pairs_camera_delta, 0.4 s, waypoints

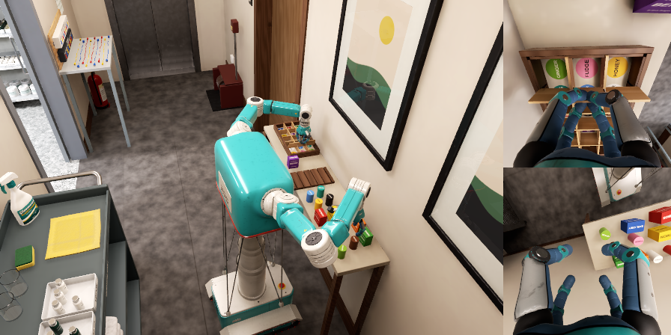R 385 240 1488, 1 77 64, 72 -46 53, 59, tips 0 -36 123, 36 0 123, 0 36 123, -36 0 123. L 303 -154 2265, -1 73 68, -53 57 -63, 2, tips 0 7 121, 8 0 123, 0 -9 122, -8 0 122. Base. Camera 2276, -1 -76 -65

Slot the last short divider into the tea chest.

R: grip=+1 thumb thumb_x=+0 thumb_y=+1 thumb_z=+0 index index_x=+0 index_y=+0 index_z=+0 middle middle_x=+0 middle_y=+0 middle_z=+0 ring ring_x=+0 ring_y=+0 ring_z=+0 | L: position x=+2 y=+3 z=+4 rotation rx=+0.0 ry=-0.7 rz=-0.5 grip=-2 thumb thumb_x=+0 thumb_y=-20 thumb_z=-15 index index_x=-37 index_y=-2 index_z=-39 middle middle_x=+0 middle_y=+36 middle_z=-36 ring ring_x=+35 ring_y=-3 ring_z=-35 | base forward=+0 left=+0 turn_left=+0.0
